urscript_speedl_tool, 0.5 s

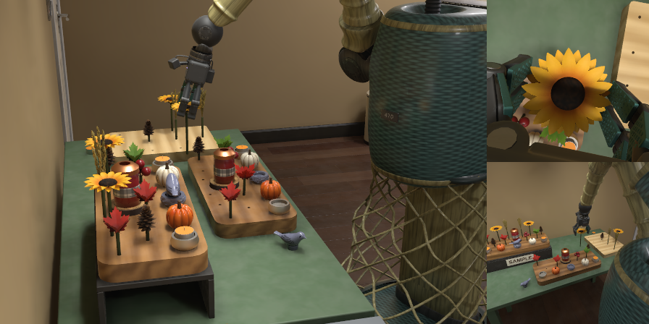R -164 529 1828, -28 96 -1, -8 -1 100, 89. Camera 746, 0 35 94, 100 0 0

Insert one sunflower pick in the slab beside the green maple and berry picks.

speedl(in_tool([-0.069, -0.073, 0.006, 0.08, -0.01, -0.24]), a=5)
rq_move(75)
